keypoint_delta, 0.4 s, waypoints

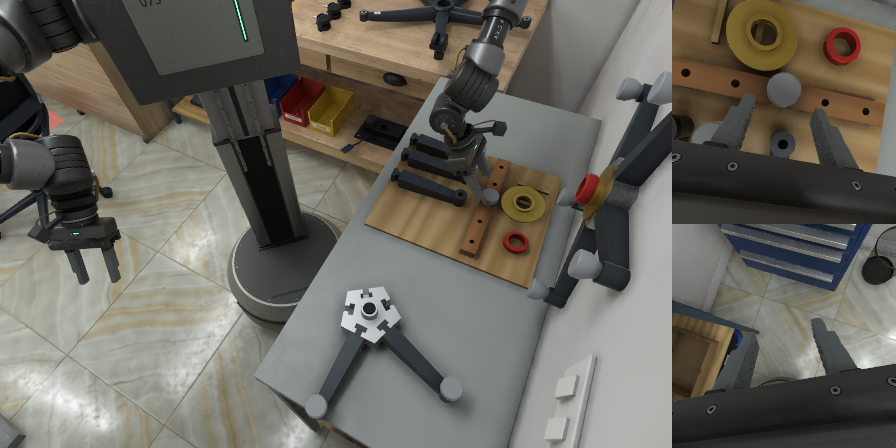R -533 711 360, 2 82 -57, -100 0 -3, 56. L 304 783 625, 48 84 -25, -47 0 -88, 58. Camera 884, -6 83 55, 100 7 0

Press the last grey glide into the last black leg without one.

R500500501 L505505498500501500500501500
